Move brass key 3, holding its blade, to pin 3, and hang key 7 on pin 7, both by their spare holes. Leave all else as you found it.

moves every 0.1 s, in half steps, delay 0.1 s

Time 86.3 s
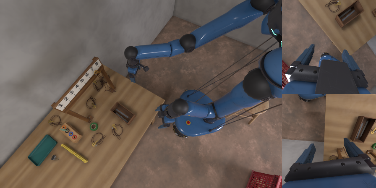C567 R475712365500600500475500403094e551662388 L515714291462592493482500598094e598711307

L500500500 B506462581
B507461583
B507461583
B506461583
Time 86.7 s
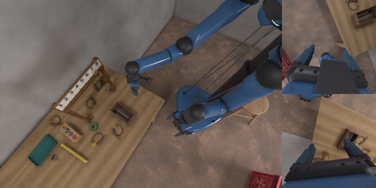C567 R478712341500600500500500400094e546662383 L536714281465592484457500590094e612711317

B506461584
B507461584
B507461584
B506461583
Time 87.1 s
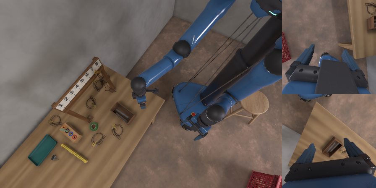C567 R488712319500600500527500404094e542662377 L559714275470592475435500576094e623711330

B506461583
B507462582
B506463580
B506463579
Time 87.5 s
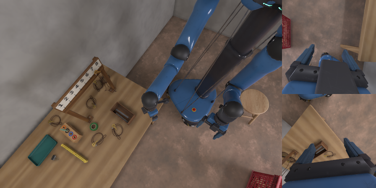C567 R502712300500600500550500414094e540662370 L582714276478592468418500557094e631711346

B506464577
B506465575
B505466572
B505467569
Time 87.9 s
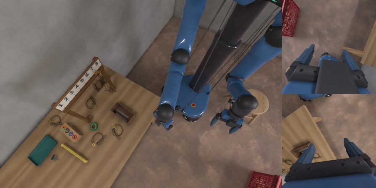C567 R517712288500600500567500426094e539662365 L600714281485592464408500539094e633711357

B504469567
B504470564
B504472561
B504473557
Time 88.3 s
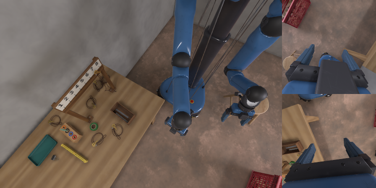C567 R536712279500600500582500443094e541662358 L619714291493592462401500517094e633711375

B504475553
B503477549
B503479546
B502480541
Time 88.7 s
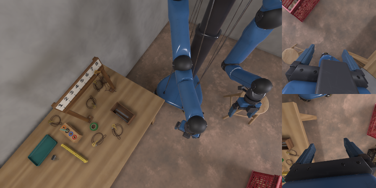C567 R550712275500600500590500457094e542662354 L630714300500592461400500501094e631711385

B502482537
B502485533
B502487528
B501489523
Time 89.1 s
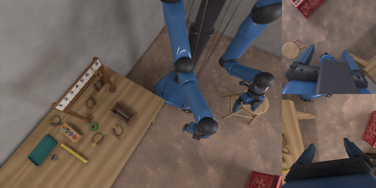C567 R559712274500600500594500466094e543662352 L636714307504592461400500491094e628711391

B501491519
B500494514
B500496509
hold
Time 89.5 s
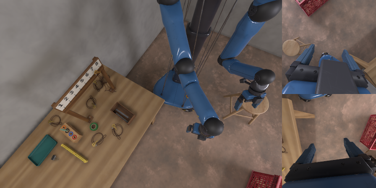C567 R564712274500600500596500470094e544662351 L639714311505592462401500486094e627711394

hold
hold
R498500498492498499460
R496498498482496498460
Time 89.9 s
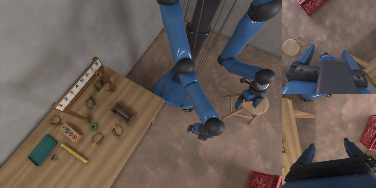C567 R564712273500600497596499471094e544664352 L639714310505592462401500486094e627711394

R488496503478494500460
R483494508478488502460
R473494513477484507460
R465492516477480512460
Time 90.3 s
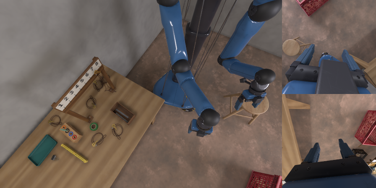C567 R561711274500598482598496478056e542674358 L639714311505592462401500486094e627711394

R460490518480478518460
R458488521482478520460
R454488525486478522500
R453488527488478523500
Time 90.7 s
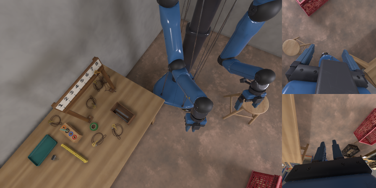C567 R550708279491593465600509497013e538688370 L639714311505592462401500486094e627711394

R453488527491478527500
R453486527493478529500
R453486527495478529500
R451488527497480528500
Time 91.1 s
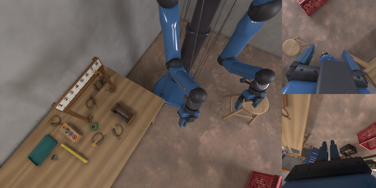C567 R539705285479588457595530513013e536694378 L639714311505592462401500486094e627711394

R451488527501482530500
R451486529503482530500
R449486532503482530500
R449486532505484532500
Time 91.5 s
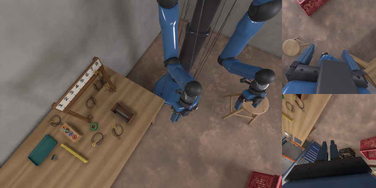C567 R528703292466582453582550527013e534699385 L639714311505592462401500486094e627711394

R449486532509486531500
R449486532511486531500
R451486529511486531500
R451486531513488531500
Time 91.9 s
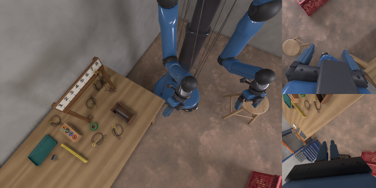C567 R518700298454576454567564538013e532701388 L639714311505592462401500486094e627711394

R451486531515490531500
R451486531517490528500
R451486533519490528500
R451486533519492528500
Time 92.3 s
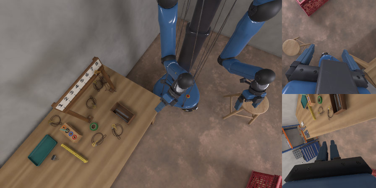C567 R505696306440569459545571554013e530703393 L639714311505592462401500486094e627711394

R455488531521494526500
R459488529521496524500
R462488524518496520500
R470490519516496516500
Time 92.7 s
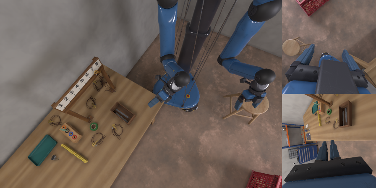C567 R496694312430562466529569566013e528704396 L639714311505592462401500486094e627711394

R483494512
R496498504502500504500
hold
hold
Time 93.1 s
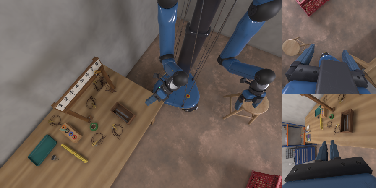C567 R494693313427560468525568569013e528705396 L639714311505592462401500486094e627711394

R500500500
hold
R498500502
R487496509507500505500
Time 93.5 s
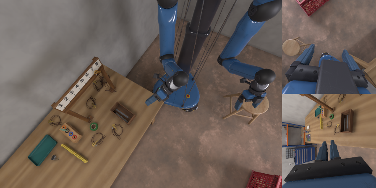C567 R494693313427560468525568569013e528705397 L639714311505592462401500486094e627711394

R474492517515500510500
R466490524520500516500
R463488526522498518500
R459488531526498519500
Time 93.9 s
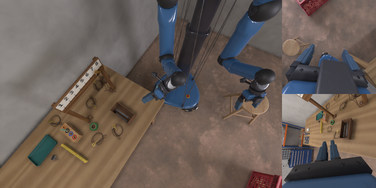C567 R488691317422557474519561577013e527705397 L639714311505592462401500486094e627711394

R457488533530500519500
R457488533530502517500
R459486531530502517500
R459488531532504517500
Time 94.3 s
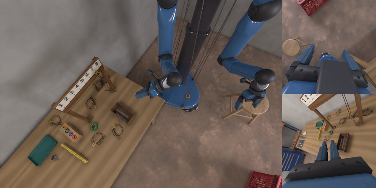C567 R477688325414549488511542590013e525705398 L639714311505592462401500486094e627711394

R461488530534504514500
R461486530534506513500
R463486530531506511500
R463488530531506509500
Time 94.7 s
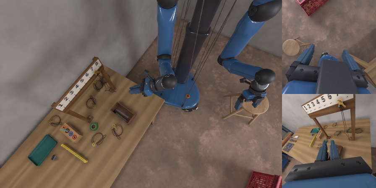C567 R468686332409541502511519598013e523705397 L639714311505592462401500486094e627711394

R463488530533508509500
R465488530535508508500
R467488530533508507500
R467488528533510505500
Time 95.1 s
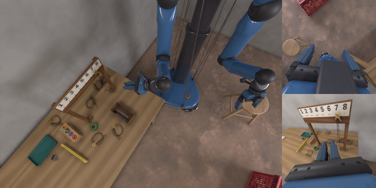C567 R461683337407533516516497599013e521705397 L639714311505592462401500486094e627711394

R467488528534510502500
R467488528532510503500
R469490527532510503500
R469490527534512500500
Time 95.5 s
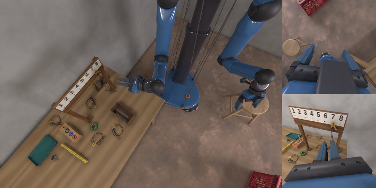C567 R452681344408524532525469592013e518704395 L639714311505592462401500486094e627711394

R469488527532512499500
R473488525530512499500
R474490523530512497500
R476490521526510497500
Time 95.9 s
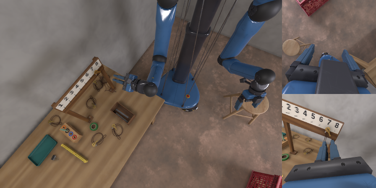C567 R446679349412516544532450581013e516703394 L639714311505592462401500486094e627711394

R480492516522508498500
R485494514518508498500
R489494511514506499500
R493496507508504497500
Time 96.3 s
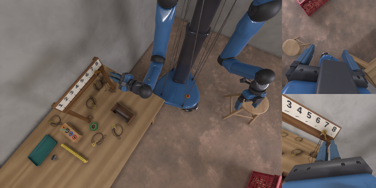C567 R442677353416509553536437569013e513702392 L639714311505592462401500486094e627711394

hold
hold
hold
R489510507500500502500
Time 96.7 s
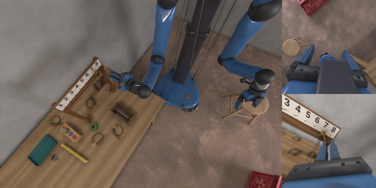C567 R442677353416510554536436568013e512702392 L639714311505592462401500486094e627711394

R475520515500500504500
R466528520503500506500
R462530522503500506500
R460530524503502506500
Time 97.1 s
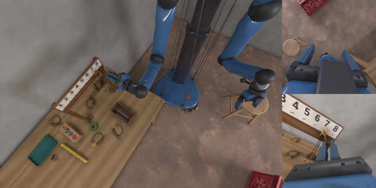C567 R435682357416506554539436567013e511704396 L639714311505592462401500486094e627711394

R460528524
R462522524500500504500
R466514522500500504500
R472506519
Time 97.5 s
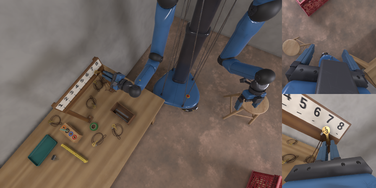C567 R426687362416502555541437566013e509705400 L639714311505592462401500486094e627711394

R476500517500500502500
R481500514
R485500510
R492500505
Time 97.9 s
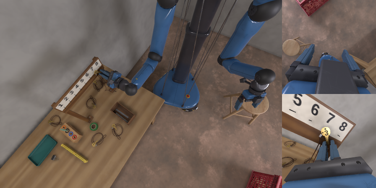C567 R421688365416501555542437565013e508705401 L639714311505592462401500486094e627711394

hold
R500498502500500500487
hold
R500500500
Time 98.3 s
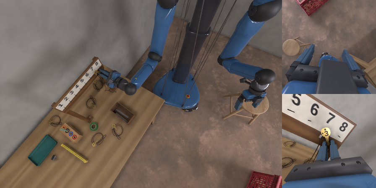C567 R421688365416501555542437565013e508705401 L639714311505592462401500486094e627711394

hold
hold
hold
hold
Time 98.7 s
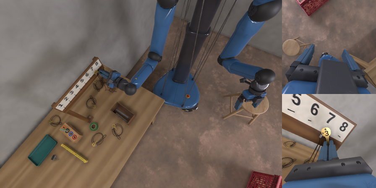C567 R421688365416501555542437565007e508705401 L639714311505592462401500486094e627711394

hold
hold
R504496498
R508496495
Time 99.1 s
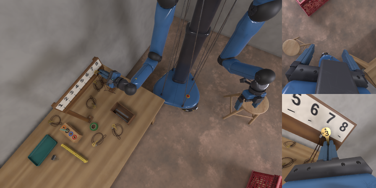C567 R421687365416501555542437565007e508705401 L639714311505592462401500486094e627711394

R511496493
R513496493
R517494488
R520494484
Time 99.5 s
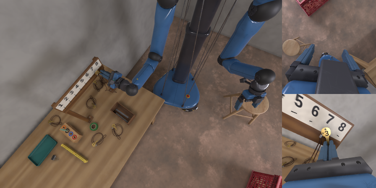C567 R424687363416501555542437565007e509705400 L639714311505592462401500486094e627711394

R517494474
R508496463
R487498451500500498500
R468498443
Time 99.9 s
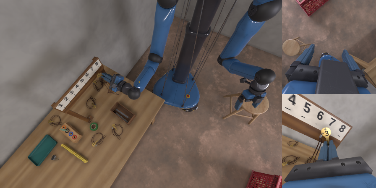C567 R426686355417502555542437565007e507702393 L639714311505592462401500486094e627711394

R455500434498498498500
R450502429
R450500429
R452498431500498498500
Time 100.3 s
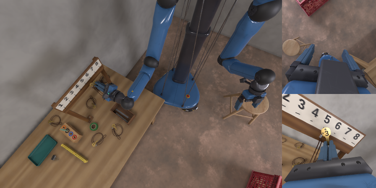C567 R415686340417502555542437566007e499692379 L639714311505592462401500486094e627711394

R457498436498498496500
R462500446
R465502457
R469502471
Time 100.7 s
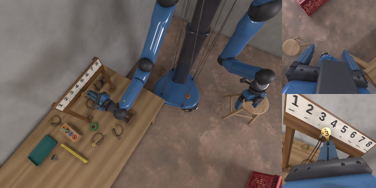C567 R408686328416504555541437566007e494681369 L639714310505592462401500486094e627711394

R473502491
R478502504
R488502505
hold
